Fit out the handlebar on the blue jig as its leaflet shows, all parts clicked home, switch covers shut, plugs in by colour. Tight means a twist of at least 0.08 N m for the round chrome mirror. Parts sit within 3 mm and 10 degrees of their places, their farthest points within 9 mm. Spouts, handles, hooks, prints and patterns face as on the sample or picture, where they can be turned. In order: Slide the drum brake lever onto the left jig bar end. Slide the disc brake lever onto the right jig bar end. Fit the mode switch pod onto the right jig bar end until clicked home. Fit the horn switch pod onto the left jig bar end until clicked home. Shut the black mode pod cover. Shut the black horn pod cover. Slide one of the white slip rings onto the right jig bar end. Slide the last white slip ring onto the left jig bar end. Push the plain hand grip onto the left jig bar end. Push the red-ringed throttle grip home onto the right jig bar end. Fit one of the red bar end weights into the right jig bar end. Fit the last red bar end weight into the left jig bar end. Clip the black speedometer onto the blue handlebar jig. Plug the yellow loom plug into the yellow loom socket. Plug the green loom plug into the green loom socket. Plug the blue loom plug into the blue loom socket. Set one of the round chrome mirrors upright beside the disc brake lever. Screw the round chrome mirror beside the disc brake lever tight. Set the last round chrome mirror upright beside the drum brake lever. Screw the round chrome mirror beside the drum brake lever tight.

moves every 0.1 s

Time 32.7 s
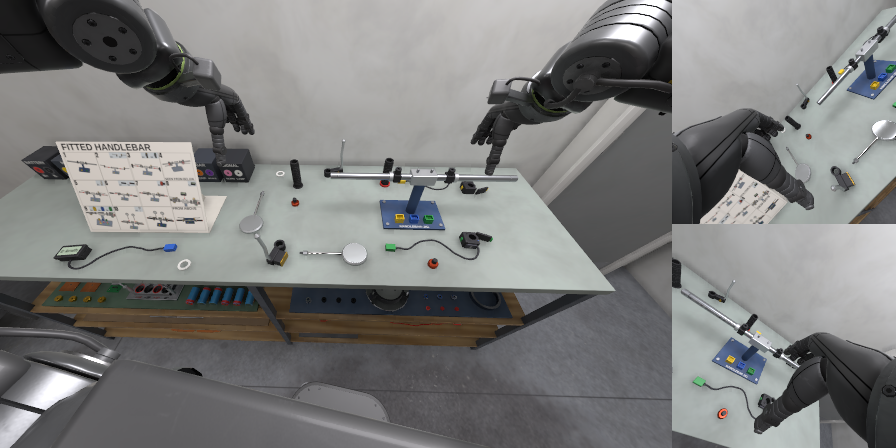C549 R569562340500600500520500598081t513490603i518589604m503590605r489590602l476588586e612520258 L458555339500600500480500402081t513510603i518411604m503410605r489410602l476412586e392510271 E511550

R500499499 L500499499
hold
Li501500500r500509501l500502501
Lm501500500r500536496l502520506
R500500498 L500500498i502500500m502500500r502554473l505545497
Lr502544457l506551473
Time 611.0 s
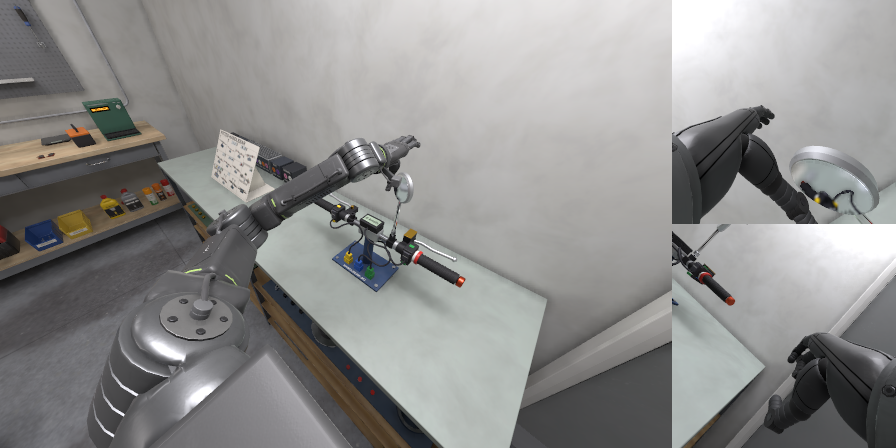C539 R596637253531577556538436567032t512509591i513569591m505536562r492534555l482532550e596584149 L547573390543579544444562444081t513531589i518390589m504390591r490389588l474396571e449584341 E543540

L504500503
L510501509
L513502516
L511501521
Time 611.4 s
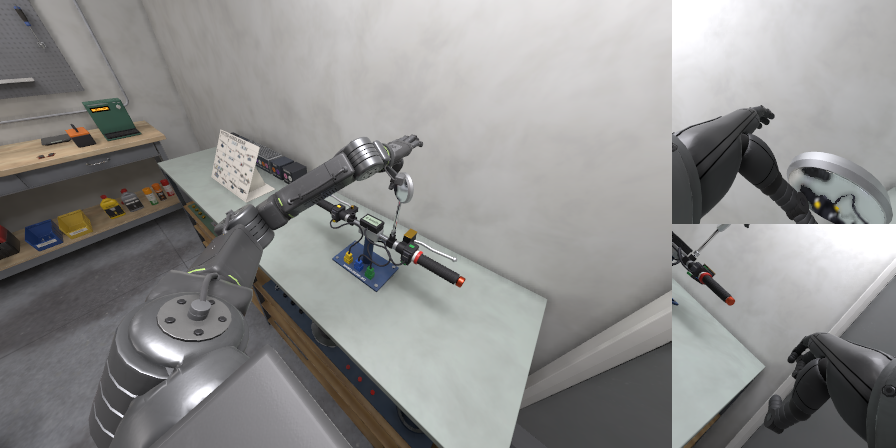C539 R596637253531577556538436567032t512509591i513569591m505536562r492534555l482532550e596584149 L551573394543579543444561444081t513531589i518390589m504390591r490389588l474396571e452584341 E543540

L513500523
L519499523
L527499515t499500500
L533499504
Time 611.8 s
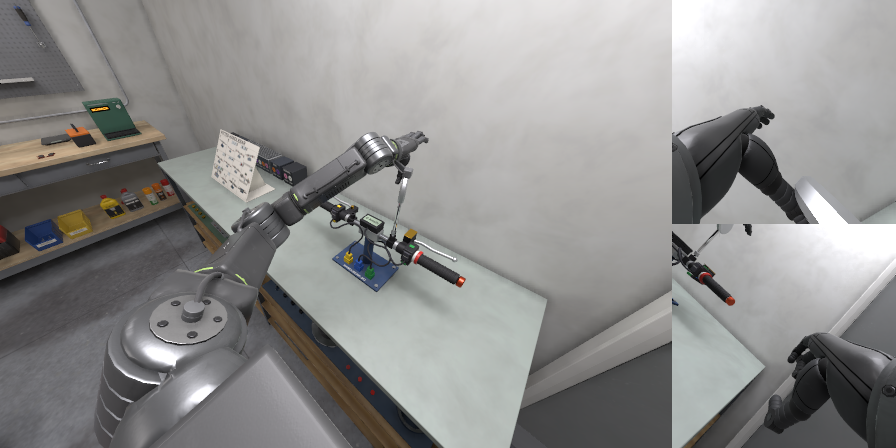C539 R596637253532577556538436567032t512509591i513569591m505536562r492534555l482532550e596584149 L558573401543579543444561444081t512532589i518390589m504390591r490389588l474396571e461584342 E543540

L533500488
L527500475e520504499
L514499466
L500498462t501500500
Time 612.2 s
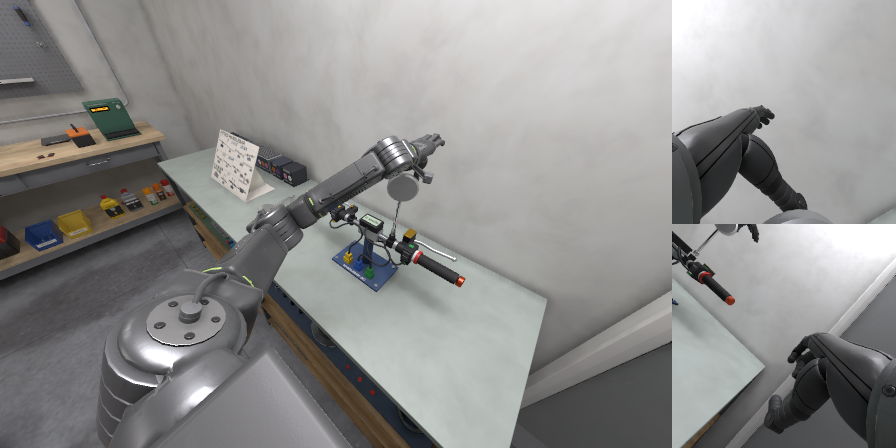C540 R596637253531577556538436567032t512509591i513569591m505536562r492534555l482532550e595584149 L566573393543579544444561444081t511531589i518390589m504390591r490389588l474396571e468585342 E543540

L485499466
L473500474t502500499
L465500488t501501499
L462500502t501501498
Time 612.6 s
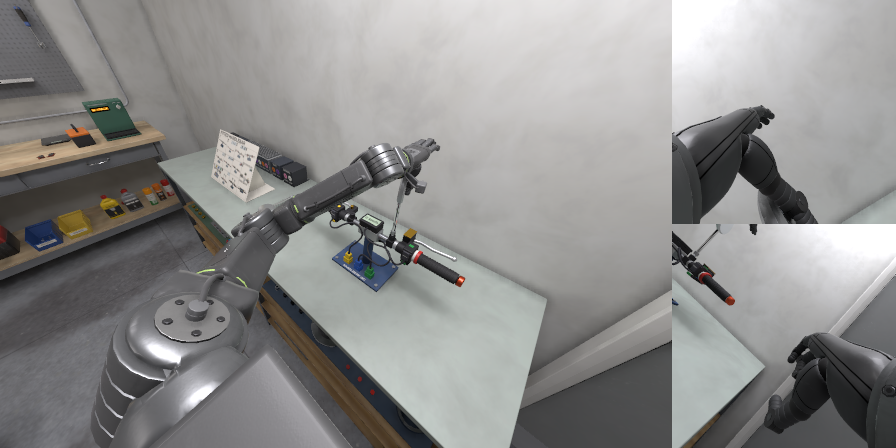C539 R596637253531577556538436567032t512509591i513569591m505536562r492534555l482532550e596584149 L557573386543579544445562444081t513531589i518390589m504390591r490389588l474396571e460587341 E543540

L468500516
L476500528
L490500534
L504499536t500501499
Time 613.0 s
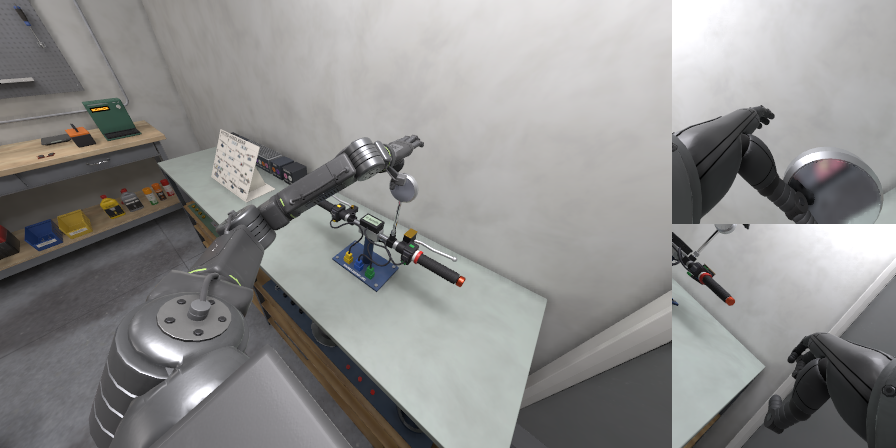C539 R596636253531577556538436567032t512509591i513569591m505536562r492534555l482532550e596584149 L551573395543579544444561444081t513531588i518390589m504390591r490389588l474396571e453584341 E543540

L519499529t501500500
L530499519
L535500503
L535499488
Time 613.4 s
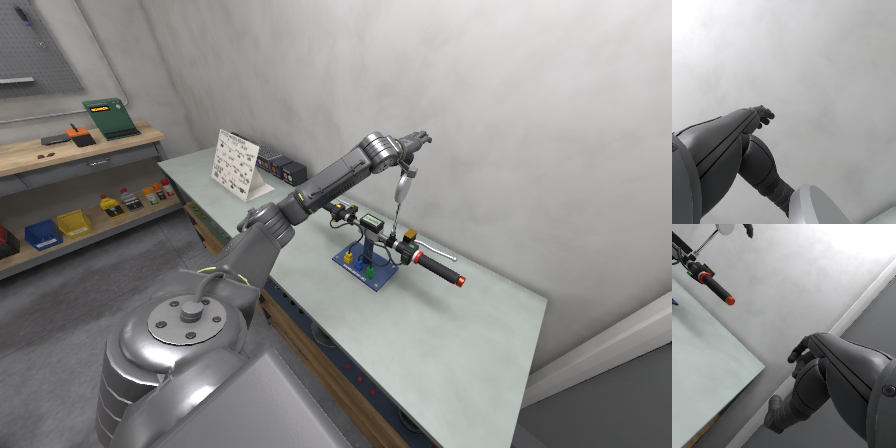C540 R596637253531577556538436567032t512509591i513569591m505536562r492534555l482532550e596584149 L560574400543579543444561444081t514531588i518390589m504390591r490389588l474396571e463584342 E543540

L526499475e520504498
L516499466e509505498
L501499463t501500501
L486500465
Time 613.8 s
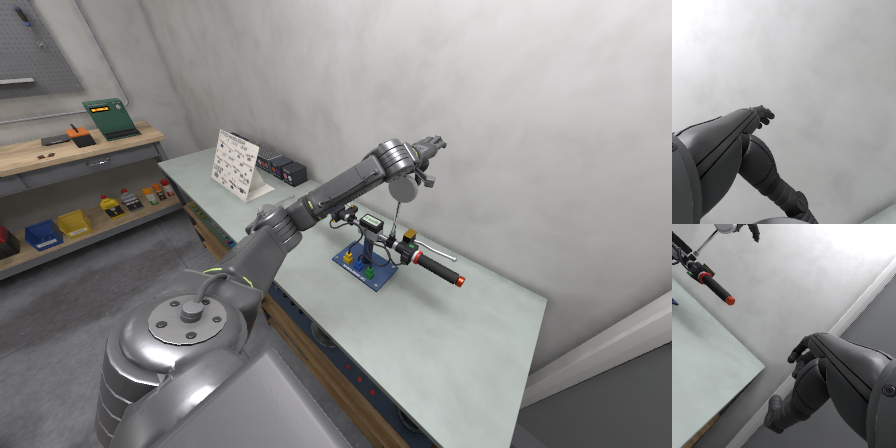C539 R596637253531577556538436567032t512509591i513569591m505536562r492534555l482532550e596584149 L565574390543579544444562444081t514531589i518390589m504390591r490389588l474396571e467586342 E543540

L473500475t499501500
L465499486
L463499501
L467500515t498501499
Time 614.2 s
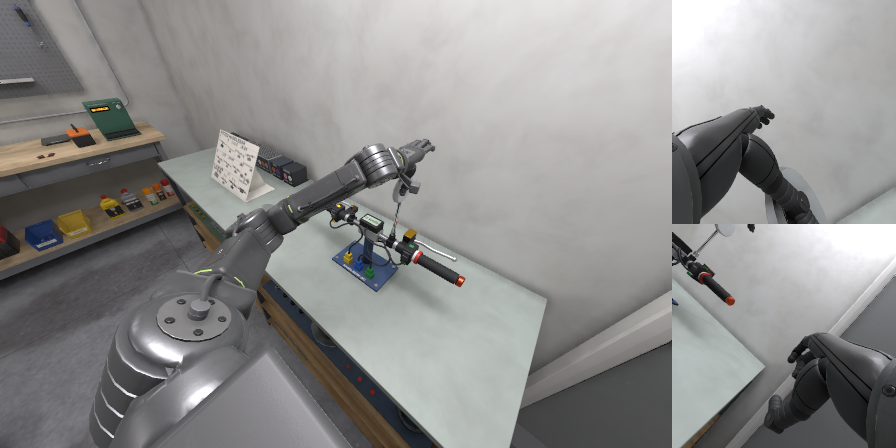C539 R596637253531577556538436567032t512509591i513569591m505536562r492534555l482532550e596584149 L555574387543579544445562444081t514531589i518390589m504390591r490389588l474396571e457587341 E543540

L477500527t497501499
L489500535t498501499
L504499535
L518499530t499500499
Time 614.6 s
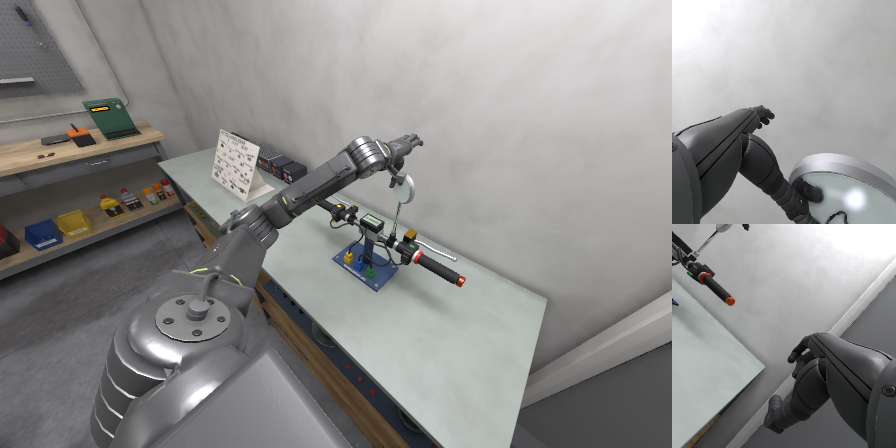C539 R596637253532577556538436567032t512509591i513569591m505536562r492534555l482532550e596584149 L552574398543579543444561444081t512532589i518390589m504390591r490389588l474396571e455584342 E543540

L529500518
L535500505t499500499
L534499490
L528499476t501500499
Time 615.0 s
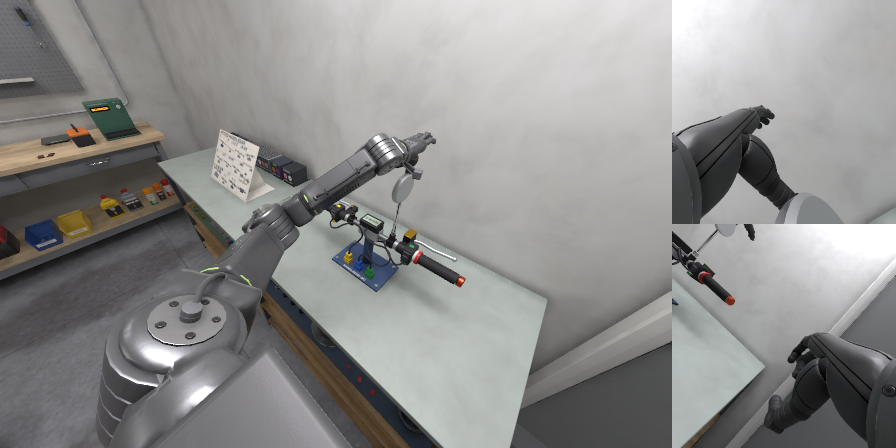C540 R596637253531577556538436567032t512509591i513569591m505536562r492534555l482532550e596584149 L563574399543579543444561444081t510531589i518390589m504390591r490389588l474396571e466584342 E543540

L516499467
L502499462e496507497
L487499466t502501500e482505498
L474499473t502501500
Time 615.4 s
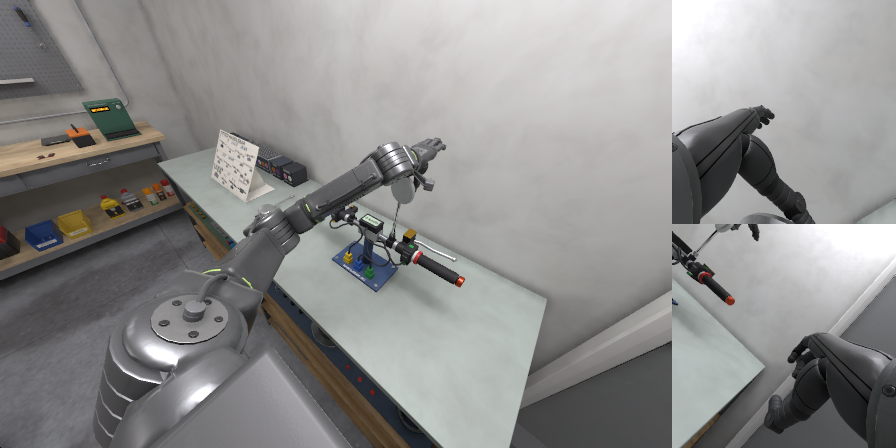C539 R596637253531577556538436567032t512509591i513569591m505536562r492534555l482532550e595584149 L563574388543579544444562444081t512531589i518390589m504390591r490389588l474396571e466587341 E543540

L466500486t502501500
L462500499
L467500514
L475500526
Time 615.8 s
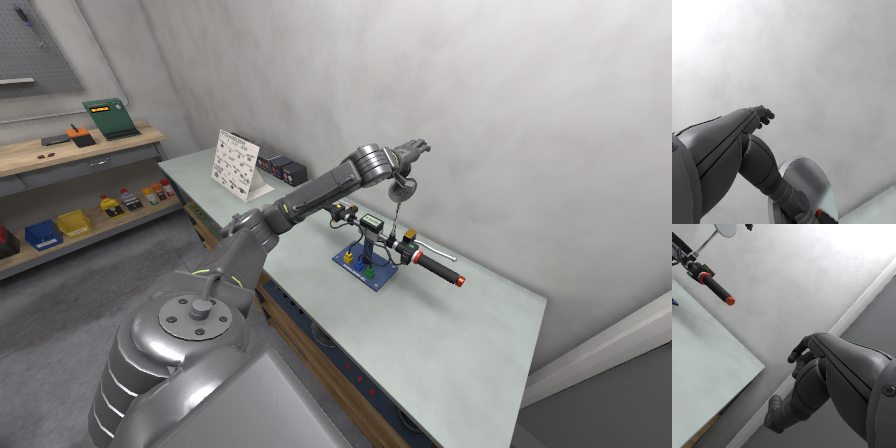C539 R596637253531577556538436567032t512509591i513569591m505536562r492534555l482532550e596584149 L553574388543579544444562444081t514531589i518390589m504390591r490389588l474396571e455586341 E543540

L488499534
L502499536t498501499
L517499530t498500500
L529500520
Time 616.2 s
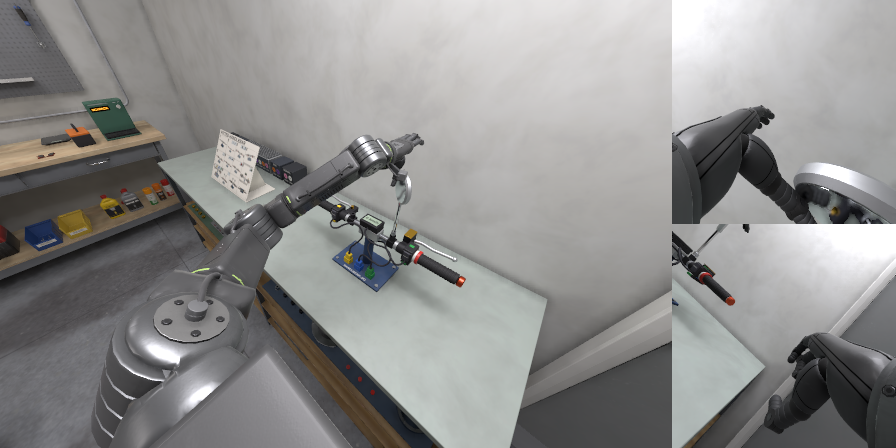C539 R596637253532577556538436567032t512509591i513569591m505536562r492534555l482532550e596584149 L554574400543579543444561444081t512532589i518390589m504390591r490389588l474396571e457584342 E543540

L535500505
L535499491
L528499477
L517499467
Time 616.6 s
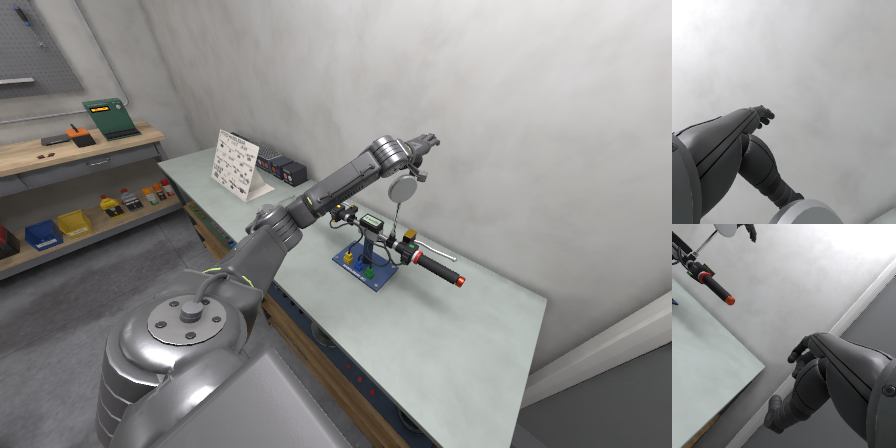C540 R596637253531577556538436567032t512509591i513569591m505536562r492534555l482532550e596584149 L565574397543579544444561444081t511531589i518390589m504390591r490389588l474396571e467585342 E543540

L503499463t502500500
L488499464e483506498
L475499473
L466500484
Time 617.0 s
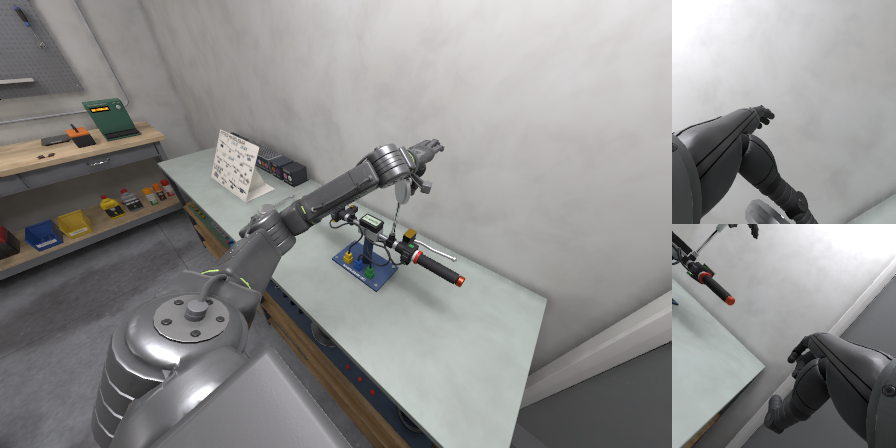C539 R596637253531577556538436567032t512509591i513569591m505536562r492534555l482532550e596584149 L561574386543579544445562444081t513531589i518390589m504390591r490389588l474396571e463588341 E543540

L463500500
L465500514t500501499
L475500526
L487499534t499501499
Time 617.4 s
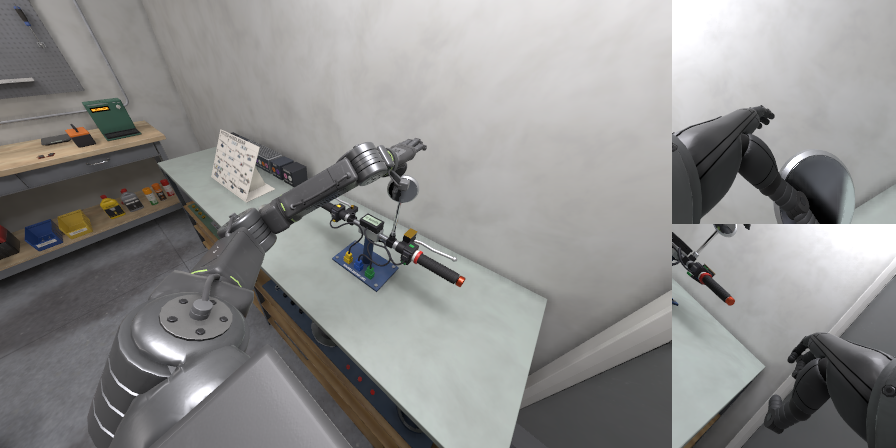C539 R596636253531577556538436567032t512509591i513569591m505536562r492534555l482532550e596584149 L551574391543579544444562444081t514532589i518390589m504390591r490389588l474396571e453586341 E543540

L502499535
L516500531
L527500520t499500500
L535499507t499500500
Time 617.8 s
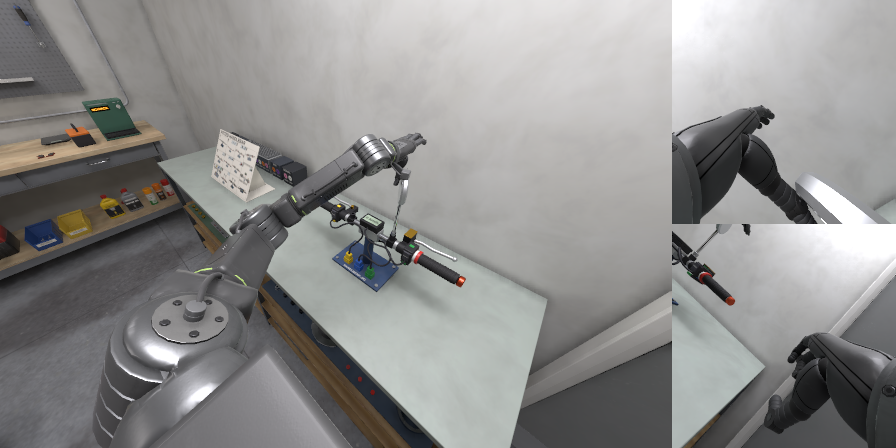C540 R596637253532577556538436567032t512509591i513569591m505536562r492534555l482532550e596584149 L557575401543579543444561444081t513531588i518390589m504390591r490389588l474396571e460585342 E543540

L534499491
L530498478
L518499468
L505499463e498507497
